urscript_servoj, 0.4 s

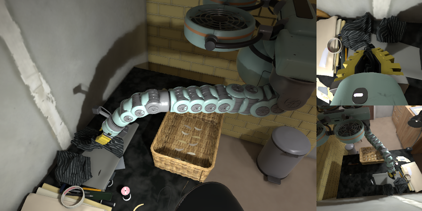R joints 77 31 -7 -1 -2 -17 -169, 491 -594 145, 25 -59 -77, -95 -30 -7, 3. Torso joints 498. Camera 892 -209 818, -67 -25 -70, -35 94 0
servoj([1.3506, 0.5493, -0.1184, -0.0132, -0.0296, -0.3009, -2.9521])
rq_move(246)
set_torso([0.498])

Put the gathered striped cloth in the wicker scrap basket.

servoj([1.3426, 0.5458, -0.1117, -0.0112, -0.0281, -0.2995, -2.9590])
rq_move(243)
set_torso([0.546])
